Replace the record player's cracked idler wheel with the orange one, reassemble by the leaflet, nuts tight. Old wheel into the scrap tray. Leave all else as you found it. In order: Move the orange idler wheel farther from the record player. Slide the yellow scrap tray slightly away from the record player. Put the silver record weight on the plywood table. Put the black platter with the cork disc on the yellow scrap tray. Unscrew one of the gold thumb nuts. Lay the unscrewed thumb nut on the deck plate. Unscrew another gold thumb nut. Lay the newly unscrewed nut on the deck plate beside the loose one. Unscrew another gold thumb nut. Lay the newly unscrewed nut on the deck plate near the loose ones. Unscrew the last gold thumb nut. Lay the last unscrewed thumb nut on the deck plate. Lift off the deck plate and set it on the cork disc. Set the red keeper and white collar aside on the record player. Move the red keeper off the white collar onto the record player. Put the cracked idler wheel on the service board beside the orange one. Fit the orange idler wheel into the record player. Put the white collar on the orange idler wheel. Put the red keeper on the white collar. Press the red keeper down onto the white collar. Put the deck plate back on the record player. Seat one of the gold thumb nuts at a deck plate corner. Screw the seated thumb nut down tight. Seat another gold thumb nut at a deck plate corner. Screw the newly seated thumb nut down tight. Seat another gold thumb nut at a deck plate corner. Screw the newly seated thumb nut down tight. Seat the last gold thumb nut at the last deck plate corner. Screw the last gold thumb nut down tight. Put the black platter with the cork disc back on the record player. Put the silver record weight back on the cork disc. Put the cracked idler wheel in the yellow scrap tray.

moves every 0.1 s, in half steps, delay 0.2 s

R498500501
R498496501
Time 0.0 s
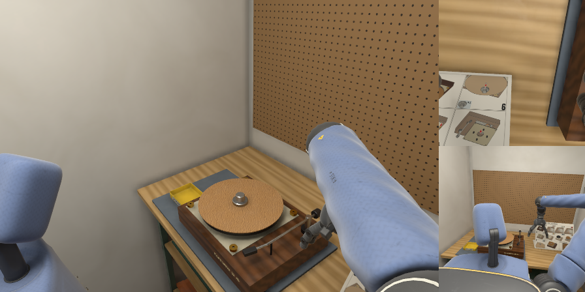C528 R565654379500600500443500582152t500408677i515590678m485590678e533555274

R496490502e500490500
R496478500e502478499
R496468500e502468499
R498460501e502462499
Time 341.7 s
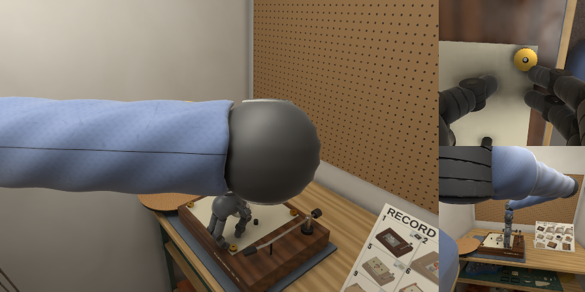C528 R500671420500600499417500444029t500473676i515525678m485526678e509541323

R536500411i500503501
R563504446t500502500i500504502e490492447
R559510509t500503500
R510500574t500501500
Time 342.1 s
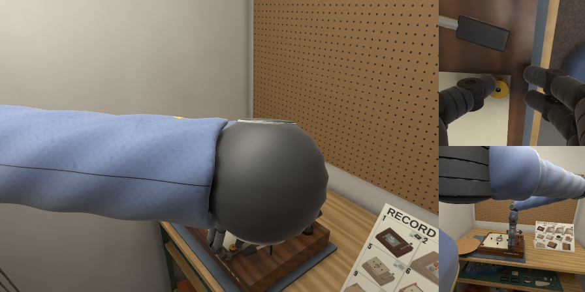C528 R502670406501600500417501444030t500472676i515523677m485526678e507541309

R455498591498496499500i500501500
R457498541501484498500t500499500m500492499
R486500478503466499500i500494498
R505502457503440499500i500493498e494490459
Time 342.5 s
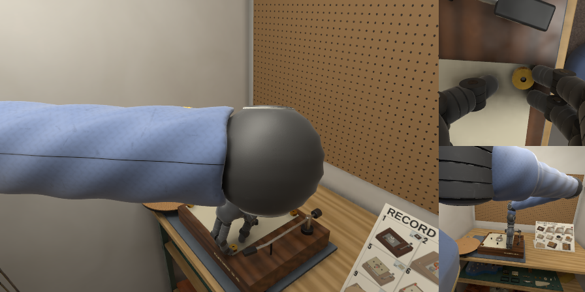C528 R502671418500600499419500441034t500473676i515532680m485527678e509541319

R501504481500416500500i500497499
R497500501500406500500i500499500
R496500502500406500500
R497498498500436500500i500501500
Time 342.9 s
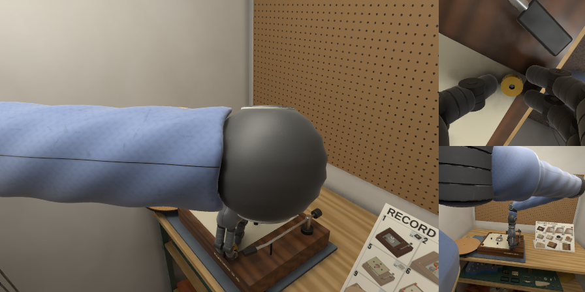C528 R502671413500600500457500410030t500473677i515525678m485525678e508540316

R497500498500474500500
hold
R497500501
hold
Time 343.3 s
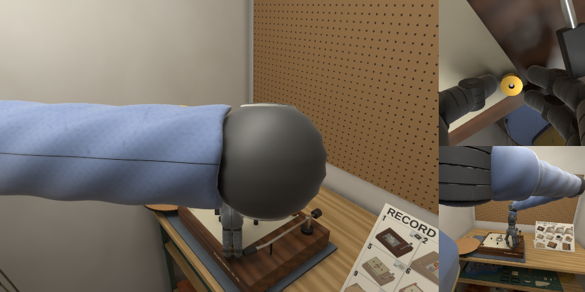C528 R502671413500600500493500400030t500473677i515525678m485525678e508540316

hold
R498498499t500505500i500496500m500495500
R498496499
R497498501t500505500i500496500m500495500
Rt500505500i500496500m500495500
Rt500505500i500496500m500495500
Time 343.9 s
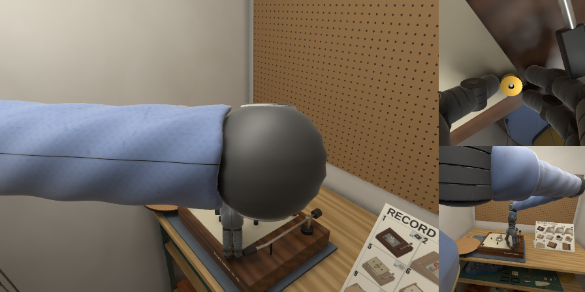C528 R503671413500600500493500400024t500476677i515524678m485522678e508540315

Rt500499500i500496500m500495500
Ri500496500m500495500
R497500498501504498500i500496501m500495500
R498500499501524498500i500496501m500499500
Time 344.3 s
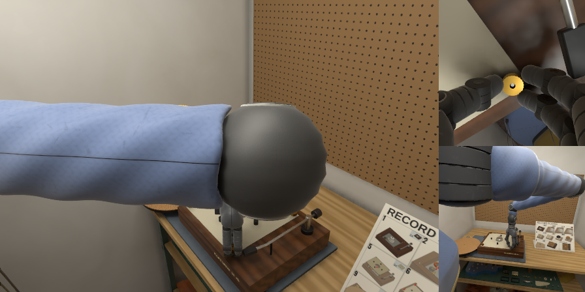C528 R502671413500600500493500400017t500479677i515519678m485517678e508540316

R497500501500546500500i500495500
R497500501500558500500i500494500
R497500501500560500500i500494499
R497500501500560500500t500509497i500493497m500491497e501502503
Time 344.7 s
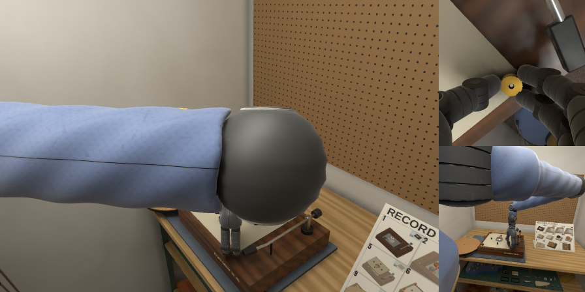C528 R503671413501600500476500403016t500476677i515515679m485516679e508540315

R496500502500560500500t500519493i500489494m500483493
R495498504500560500500t500525489i500483491m500477490
R496498502500558500500
R494498501500558500500
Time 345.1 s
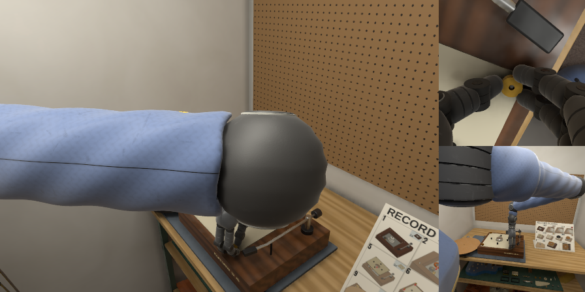C528 R503671412501600500436500423011t500479676i515510677m485516679e508541315

R493498503500560500500i500485493m500477490e500504500
R495498504500560500500
R495500504500558500500
R495502504500544500500
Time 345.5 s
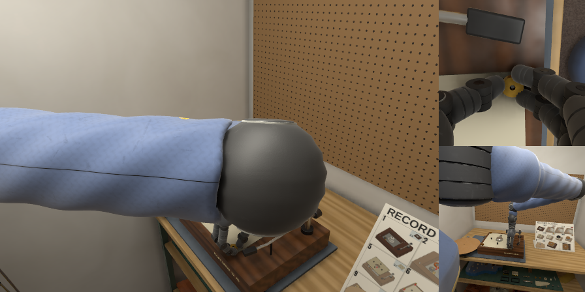C528 R503671412501600500409500458009t500481675i515509677m485516678e508543314

R497502505500530500500i500490496m500475489
R497504505502522501500t500519492i500494498m500473488e501496503
R497506505502520501500i500493497m500477490
R497506505500520500500
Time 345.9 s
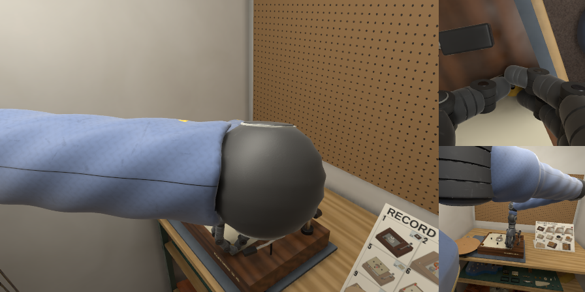C528 R503670412501600499401501489000t500489672i515501673m485516679e508544314

R497506505500520500500t500514494i500493496m500476489
R497506505502520501500
R497506505502520501500
R497506505501520503500
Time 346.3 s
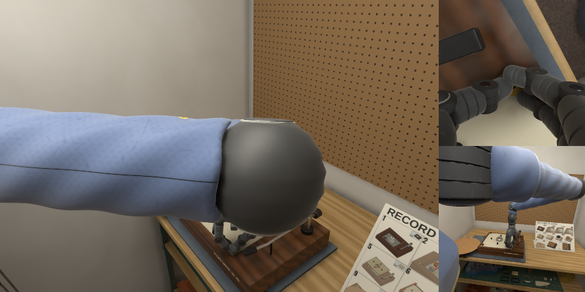C528 R503670412501600499400501504000t500490672i515500674m485516679e508543314

R497508505499520502500i500493496m500479492
R497508505500520500500
R497508505500522500500t500510496i500495497m500481493
R497500501500500500500
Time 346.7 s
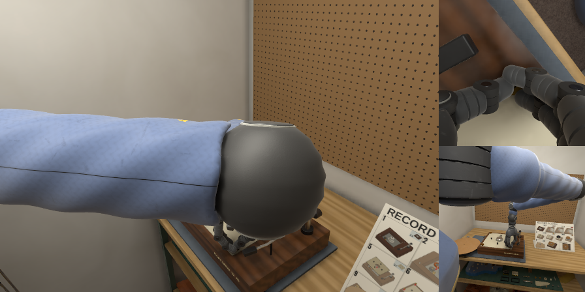C528 R503670412500600499402500519000t500490671i515499673m485514678e508544314

hold
Rt500508497i500498498m500484494
hold
hold
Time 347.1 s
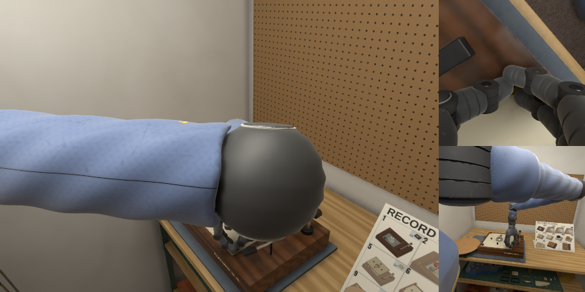C528 R502670412500600499403501523000t500490672i515499674m485513678e508544314

R497500501500500500500
Ri500497499
Rt500509496i500496498m500483493
hold
Rm500483494
R497500501t500510496i500495498m500482493
Rm500481493
Rt500511495m500481492
Ri500495497
Rt500510495i500497498m500482492
R498502499t500500499i500508501m500493496
R500502500500498500500t500486502i500523504m500508499
Rt500479503i500526504m500515499
Rt500480504i500528505m500516500
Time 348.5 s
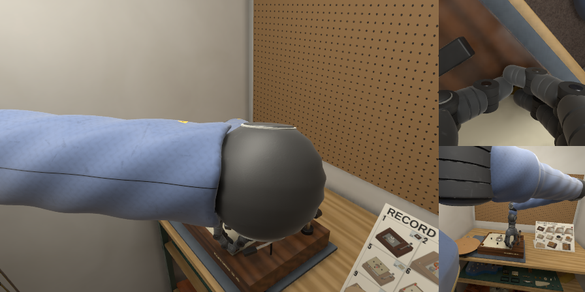C528 R502670412500600499403500523000t500490673i515500674m485513679e508544313

R496502499
Rt500497501i500507501m500504501
Ri500501500
Rt500501500i500498500m500499500
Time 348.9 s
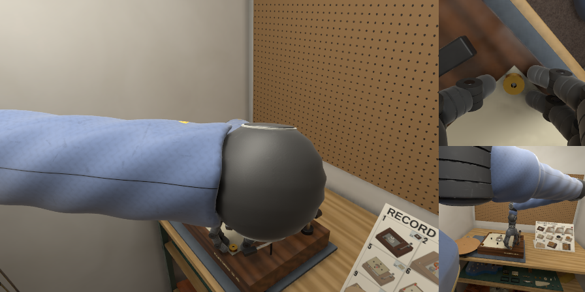C528 R503670412500600499403500522036t500470676i515528678m485528678e508544313

hold
R497498501t500501500
R497492501
R497482501
R494464501
R489454505501496496500
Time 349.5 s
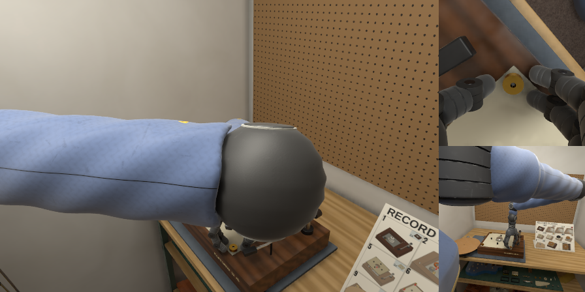C528 R503669412500600499403500522036t500470677i515528678m485528678e508544313

R477462513505488489500
R466480518508480481500
R459492521510474478500
R454496525510472478500
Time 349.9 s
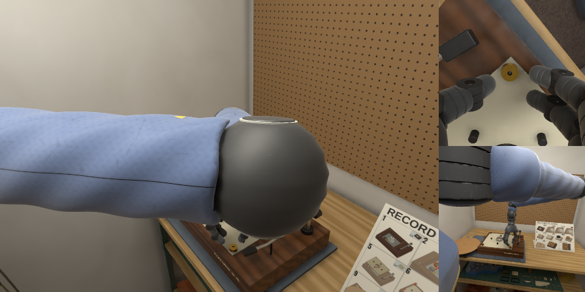C528 R501661414504600501402503518036t500470677i515528678m485528678e507541312

R453496526511474476500e503498509
R453496526511474476500
R453496526511472476500
R454498525511472476500
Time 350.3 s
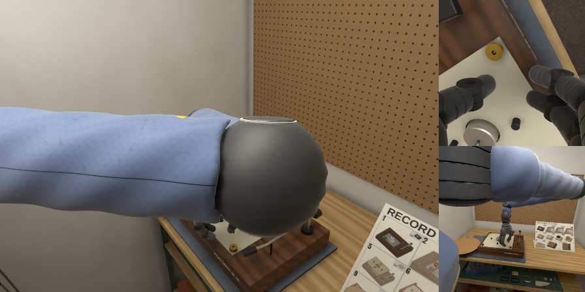C528 R492660419519598511402519500036t500470677i515528678m485528678e508542313

R454498525511472476500
R456496526513474477500
R456496526513474477500
R454498525511472476500
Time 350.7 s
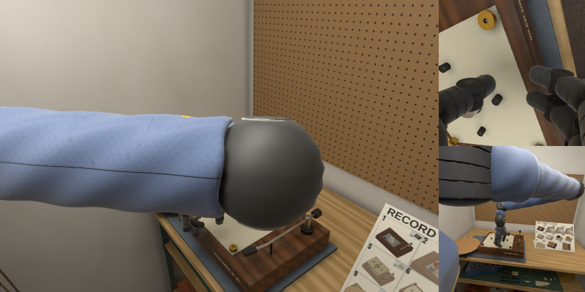C528 R484659425532592524409537482036t500470677i515528678m485528678e508544317

R454498525511472476500
R456500526513474477500e496530481
R460500524512474479500e491530463
R462498520511476481500e487534448
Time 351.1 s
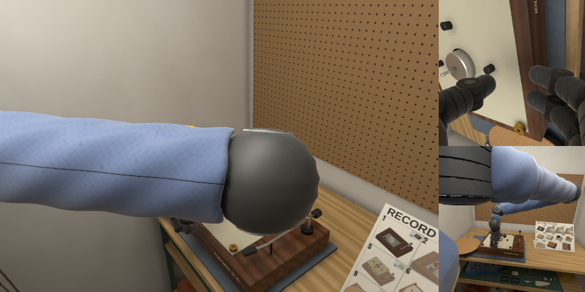C528 R475658431541583538421553469035t500470677i515528678m485528678e508549319

R467496516511480483500e483530436
R473496515509484487500e484530438
R478494514508486488500
R478496514507486490500
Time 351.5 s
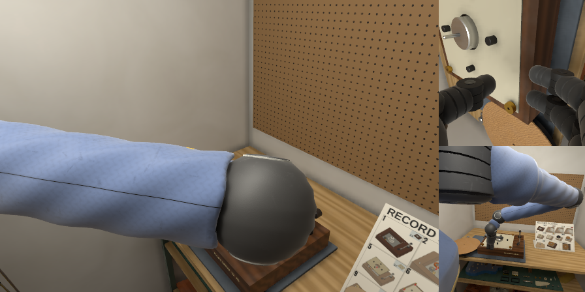C528 R468658436545574551436566461035t500470677i515528678m485528678e507555314

R479496513508486491500e475548437
R481494514510486490500e475556444
R484494513508486488500e476560460
R487496513508488488500e480558477
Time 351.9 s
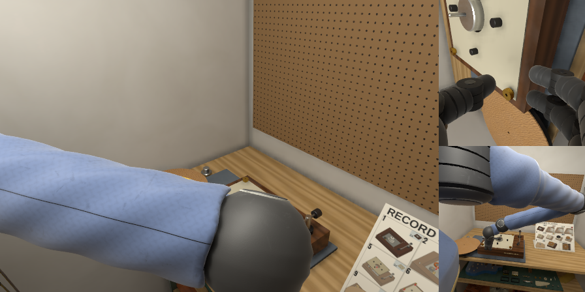C528 R463658438545568557445572458035t500470677i515528678m485528678e504563305

R485498514510488490500
R482498516510484485500
R476498518512480482500
R470500519512478479500
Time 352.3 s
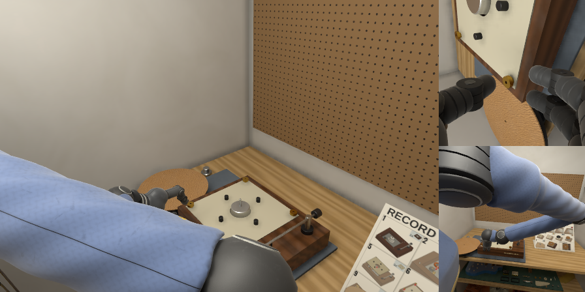C528 R459658441544563564454577456035t500470677i515528678m485528678e500574302

R465502520513476477500e476568503
R454504525516478477500e474578516
R441506530517488482500
R425510536518498488500
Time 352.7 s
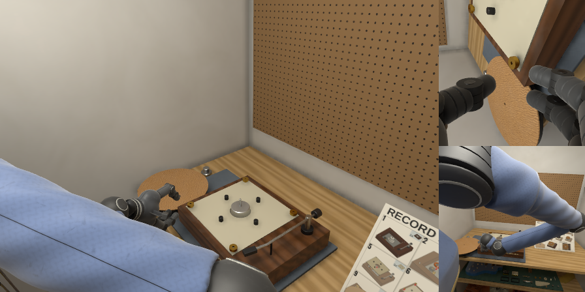C528 R453657445541553574472585455035t500470677i515528678m485528678e497586304

R411516539520502489500
R405522537521502487500e419654576
R406530535523502487500e414638570
R414538534522504489500e410624547
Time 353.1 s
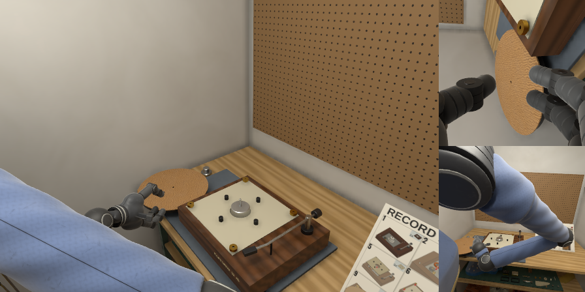C528 R438659453540541582482591464035t500470677i515528678m485528678e488611315

R436548527516502491500e413598506
R459556518509502494500e425574471
R479564510e438552453
R489564505e448536448
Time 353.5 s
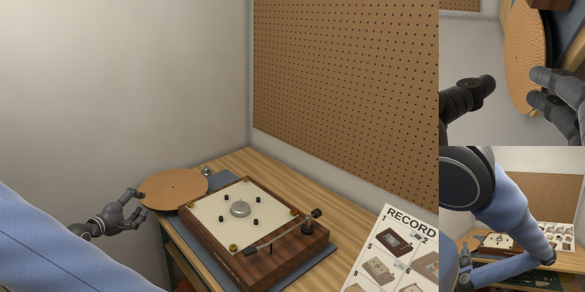C528 R421667460543527586488596476035t500470677i515528678m485528678e471636324

R495556504e459524453
R499544502e470516463
R500524500e487506477
hold
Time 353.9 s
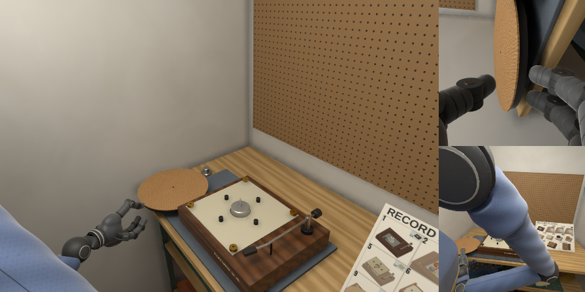C528 R418679461544525586489597478035t500470677i515528678m485528678e458645315

hold
R499500502
hold
R499502502
